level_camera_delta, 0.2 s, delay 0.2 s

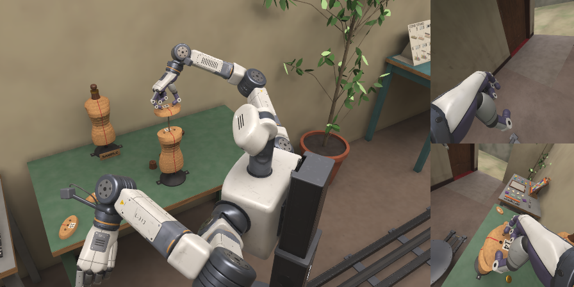R -182 737 1247, 16 95 -27, -86 0 -51, 30, tips 16 16 108, 16 78 109, 6 45 63, -10 43 56, -22 42 51. L -297 758 501, -32 95 -1, 0 1 100, 34, tips 15 -13 111, 15 -81 112, 6 -44 74, -10 -41 66, -21 -39 59. Base. Camera 1889, 1 59 81, 100 -1 0

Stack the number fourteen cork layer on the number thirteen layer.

R500509502500500500485t501505499i500496499m500500501r500500500l501500500 L500500500500500500501t500500500i500500500m500500500r500500500l500500500 B500500500
